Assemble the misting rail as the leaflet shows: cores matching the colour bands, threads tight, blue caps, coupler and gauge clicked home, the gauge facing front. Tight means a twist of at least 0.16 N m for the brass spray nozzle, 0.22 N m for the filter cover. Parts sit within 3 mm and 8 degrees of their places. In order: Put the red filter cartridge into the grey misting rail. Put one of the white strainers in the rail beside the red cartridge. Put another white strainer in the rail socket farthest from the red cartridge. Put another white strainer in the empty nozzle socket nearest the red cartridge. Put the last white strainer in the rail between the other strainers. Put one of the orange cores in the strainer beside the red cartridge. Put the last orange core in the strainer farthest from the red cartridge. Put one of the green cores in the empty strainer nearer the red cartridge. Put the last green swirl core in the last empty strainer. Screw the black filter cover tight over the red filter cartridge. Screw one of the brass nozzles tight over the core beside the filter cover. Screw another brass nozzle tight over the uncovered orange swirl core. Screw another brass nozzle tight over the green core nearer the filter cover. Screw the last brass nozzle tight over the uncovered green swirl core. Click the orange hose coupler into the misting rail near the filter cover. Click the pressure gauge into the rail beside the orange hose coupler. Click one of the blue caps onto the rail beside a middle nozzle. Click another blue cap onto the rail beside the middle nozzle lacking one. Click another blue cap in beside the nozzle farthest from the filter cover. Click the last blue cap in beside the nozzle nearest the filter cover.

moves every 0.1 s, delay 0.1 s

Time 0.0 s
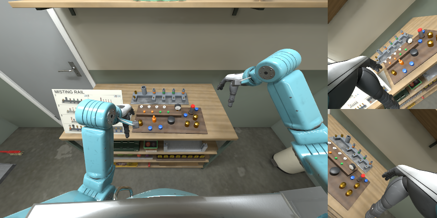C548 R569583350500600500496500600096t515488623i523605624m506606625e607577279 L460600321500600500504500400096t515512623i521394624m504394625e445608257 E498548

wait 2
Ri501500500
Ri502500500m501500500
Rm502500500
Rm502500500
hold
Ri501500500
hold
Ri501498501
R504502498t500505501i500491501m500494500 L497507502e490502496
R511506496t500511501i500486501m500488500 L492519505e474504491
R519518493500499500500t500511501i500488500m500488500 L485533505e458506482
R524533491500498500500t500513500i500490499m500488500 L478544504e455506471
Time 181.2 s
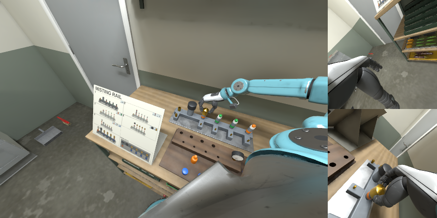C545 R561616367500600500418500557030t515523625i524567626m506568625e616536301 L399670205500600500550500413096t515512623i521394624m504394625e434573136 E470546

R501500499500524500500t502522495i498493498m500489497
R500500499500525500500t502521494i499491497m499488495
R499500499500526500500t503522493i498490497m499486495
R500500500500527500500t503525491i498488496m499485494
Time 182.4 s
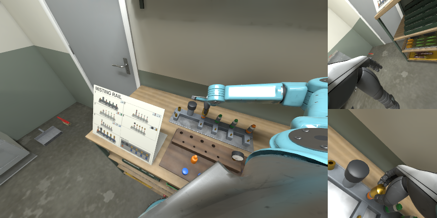C545 R561617367499600500556500583025t512527624i524566625m506568626e610544310 L399670205500600500550500413096t515512623i521394624m504394625e434573136 E470546

R501499499499555499500t508525492i498489497
R501499498499546499500
R501499498499534499500t514525492m499484494
R499499499500519500500
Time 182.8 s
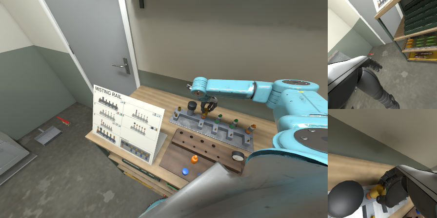C546 R561617366500600500597500526023t507528623i525566625m506566625e597553321 L399669205500600500550500413096t515512623i521394624m504394625e434573136 E470546

Rt516525492i497487496m500488495
hold
Rt518525492m499487495
Rt514519495i497490497m499490496
R499499501t505506499i499497499m500497499
Rt500499500i500501500m501500500
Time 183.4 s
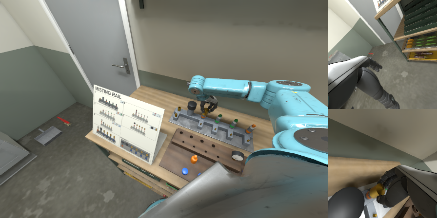C545 R561616366500600500599500516023t507528623i526566625m506566625e594554322 L399669205500600500550500413096t515512623i521394624m504394625e434573136 E470546

Rt500499500i500501500m500501500
R499498501t501498500i500502500m500502500
R499489501t501498500i500502500m500502500
R500478500500499500500t503494500i499505500m500505499
R500469500500492500500t506491501i499508500m500508499
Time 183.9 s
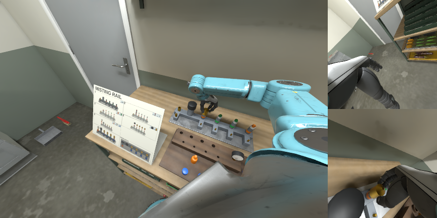C545 R561615367500600500599500515029t506526623i526569625m507570626e594554322 L399669205500600500550500413096t515512623i521394624m504394625e434573136 E470546

R500465499500484500500t506493501i498506500m500506500
R500464499500475500500t506497501i499502500m500503500
R500466498500467500500
R499469497500463500500
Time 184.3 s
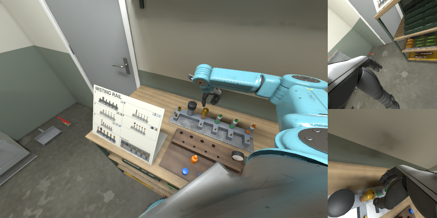C545 R561602367500600500595500531043t512518624i525576625m507576625e599548320 L399669205500600500550500413096t515512623i521394624m504394625e434573136 E470546

R498471497500463500500t501500500
R498473496499463500500t501500500
R497475494499462500500
R496477490500462500500
